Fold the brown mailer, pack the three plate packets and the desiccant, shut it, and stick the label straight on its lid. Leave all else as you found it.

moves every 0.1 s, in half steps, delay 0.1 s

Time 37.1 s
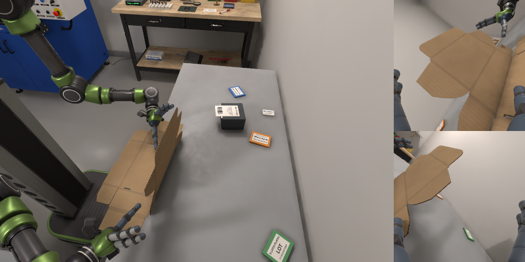C548 R456648300581483557526425439126t500397627i512601629m488601629e350637310 L461659392548471417468583453126t500600629i512399629m488399629e357641438

R424508613497506478500 L462484485508500455500
R436510628495504480500 L465486482510508456500
R446510636495504480500 L469488478515514460500
R446512638495506480500 L470490476519518461500
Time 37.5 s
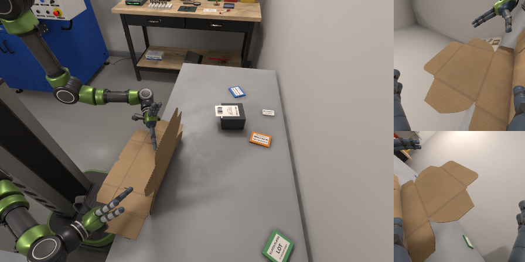C548 R443649317580475554515421440126t500397627i512601629m488601629e332641324 L455656390539464415490590457126t500600629i512399629m488399629e351642437

R442512637495506478500 L470490476521520461500
R435514632493510479500 L471492478521522461500
R426518625491516475500 L471494478521522461500
R415522614490522473500 L472494475521522463500
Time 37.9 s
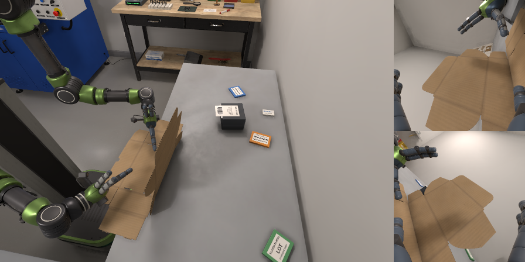C548 R435650339579467551503418442126t500397627i512601629m488601629e315641333 L450655386522467408506594468126t500600629i512399629m488399629e351642437

R402526600490526473500 L476496469526522468500
R390530579491530477500 L480498458531522478500
R378532551494530483500 L489498447537520487500
R372538525496530488500 L495498436542518494500
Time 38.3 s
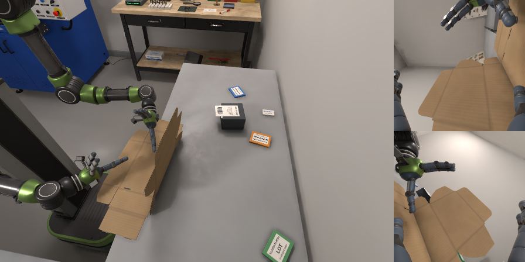C548 R420654355581458541483417447126t500397627i512601629m488601629e294635333 L446655381506478403518596480126t500600629i512399629m488399629e353641437

R379546504501526492500 L499500430544516500500
R400556495501522496500 L500502427547514502500
R434568491500518498500 L501508429545514504500
R471568492500512500500 L502514437541512503500
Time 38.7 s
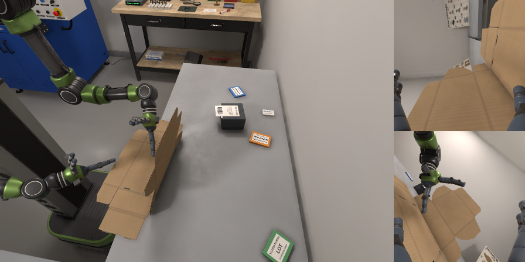C548 R402661356584454530472418450126t500397627i512601629m488601629e278628323 L446656370497502400518598502126t500600629i512399629m488399629e358641435

R509556493500506500500 L502526451533510502500
R534536497500500500500 L500534468522508501500
R544514500500496500500 L500540484
R541494503498494502500 L499538494
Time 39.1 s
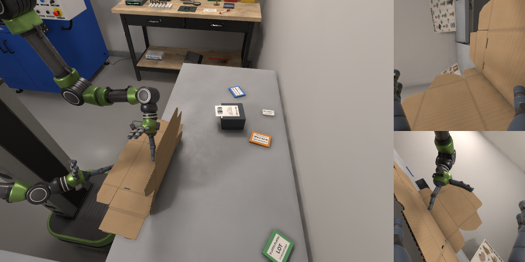C548 R403670354584454527471418451126t500397627i512601629m488601629e281629320 L446660362491519402517597518126t500600629i512399629m488399629e363640433

R533466502497494504500 L498532498
R531442502495492509500 L496530499t500505496
R542420500490488513500 Lt500509493
R560410498486486518500 Lt500512490
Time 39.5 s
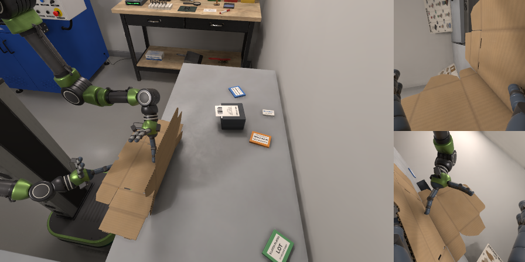C548 R408665355585457532475416452126t500397626i512601629m488601629e283630325 L446663362492523403519596521126t500593634i512399629m488399629e364640432

R584414495483484522500 Lt500515488
R602426492481486525500 Lt500517486
R617446488479488525500t500502502 Lt500518484
R621468486479490523500 Lt500519481
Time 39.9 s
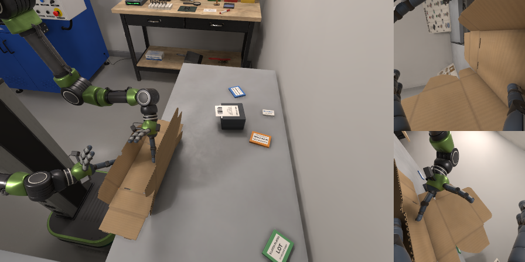C548 R419652356586471543491409459126t500395625i512601629m488601629e285632331 L446663362492524403519596522126t500594635i512399629m488399629e364640432

R617490486480492519500t500503502 Lt500520480
R605508488484494514500t500504503 Lt500521478
R585520491485494512500t500504503 Lt500522476
R566528495489496508500 Lt500523475
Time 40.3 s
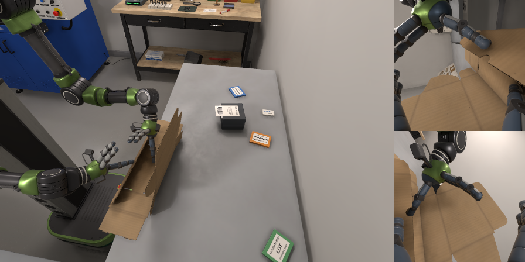C548 R435651354586486549503405468126t500399628i512601629m488601629e302638331 L446662362492523403519596522126t500596634i512399629m488399629e364640432

R548534500491496505500 Lt500523474
R540536499492498503500t500499499 Lt500522474
R536534499492500497500t500497498
R530528500t500495496 Lt500519477
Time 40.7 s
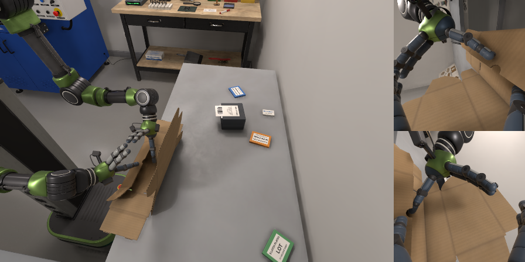C548 R440654354585494553512405470126t500403631i512601629m488601629e311640330 L445662361492522403521596520126t500600630i512399629m488399629e365640432

Rt500492494 Lt500518479
Rt500490491
Rt500488490 Lt500516481
Rt500486488 Lt500515482
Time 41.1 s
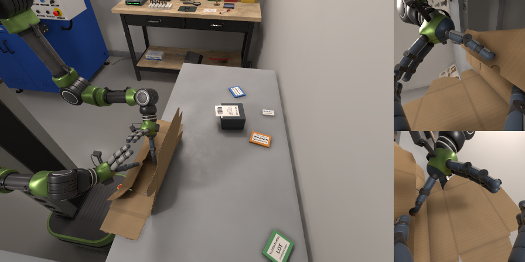C548 R441655354585498553516406471126t500405633i512601629m488601629e313640329 L445662361492522403522595520126t500599631i512399629m488399629e365640432

Rt500485487 Lt500515482
Rt500485485 Lt500515482
Rt500484484 Lt500515483
Rt500484483 Lt500513484
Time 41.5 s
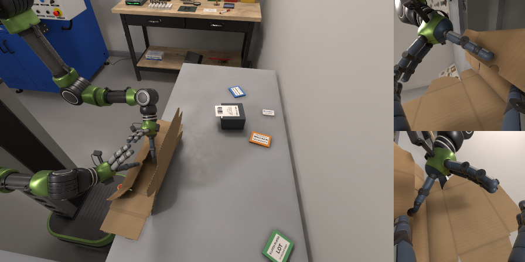C548 R442654354585498553516406470126t500403632i512601629m488601629e314641329 L446662361492523403521595521126t500597633i512399629m488399629e365640432

Rt500483482 Lt500513484
Rt500483481 Lt500513484
R518528502t500483480 Lt500514484
Rt500482479 Lt500515483
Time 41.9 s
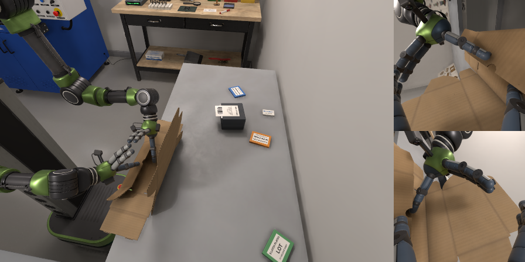C548 R442654354585498553516406470126t500401631i512601629m488601629e314641329 L446663362492523403521595521126t500594634i512399629m488399629e365640432

Rt500484480 Lt500514485
Rt500485482 L499518496495500509500t500519482
Rt500487483 Lt500520481
Rt500488485 Lt500519480
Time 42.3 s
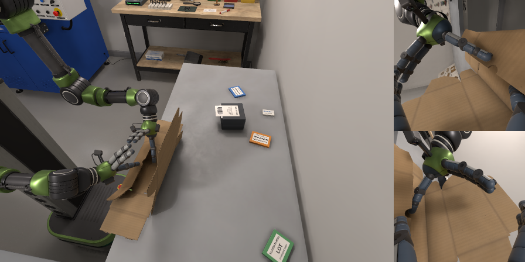C548 R442654354585498553516406470126t500401631i512601629m488601629e314641329 L445663361492523403521596521126t500596633i512399629m488399629e365640432

Rt500489486
Rt500489486 Lt500516482
Rt500488485 Lt500514483
Rt500486483 Lt500513484
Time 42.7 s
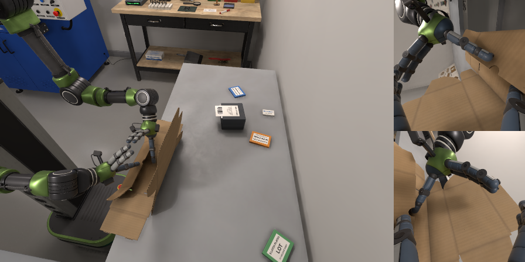C548 R441655353585498553517406470126t500405634i512601629m488601629e313641329 L445662361492523403521595521126t500596634i512399629m488399629e365640432

Rt500487484 Lt500513484
Lt500513484
Rt500488485 Lt500514483
Rt500485485 L500520498t500514486
